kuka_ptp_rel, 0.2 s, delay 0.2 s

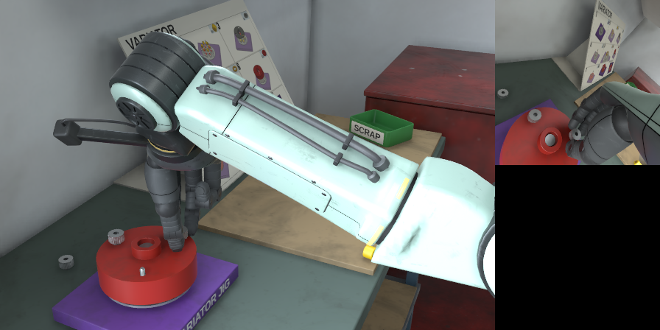R joints -7 14 97 -35 -97 65, 613 -51 891, 1 0 -100, 39 -92 0, 17, tips 19 38 149, 30 74 150, 8 74 150, -13 48 78. Torso joints 706. Camera 237 451 1278, 44 -79 -43, -88 -48 0

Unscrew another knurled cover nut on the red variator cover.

PTP_REL {A1 -0.15, A2 -0.17, A3 0.10, A4 -0.16, A5 0.30, A6 -0.21}
GRIP(0.0)
SET_thumb({thumb_x 0.3, thumb_y 2.5, thumb_z -1.8})
SET_index({index_x 0.2, index_y -0.2, index_z -1.7})
SET_middle({middle_x 0.1, middle_y -0.3, middle_z -2.2})
